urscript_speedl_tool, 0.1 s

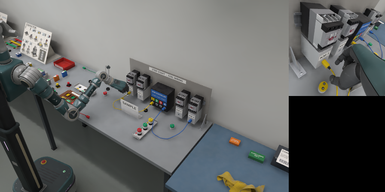R -168 1145 1568, 19 94 28, 97 -14 -19, 17, tips 14 25 124, 15 70 125, 7 44 69, -10 40 62, -21 39 55. Base. Camera 1255, -1 61 80, 100 2 0

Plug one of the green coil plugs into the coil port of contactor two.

speedl(in_tool([-0.038, -0.021, -0.043, 0.14, -0.44, -0.59]), a=5)
rq_move(208)
set_thumb([0.000, 0.000, 0.000])
set_index([0.000, 0.000, 0.000])
set_middle([0.000, 0.000, 0.014])
set_ring([0.000, 0.000, 0.000])
set_little([-0.003, -0.002, 0.014])
set_base([0.000, 0.000, 0.00])
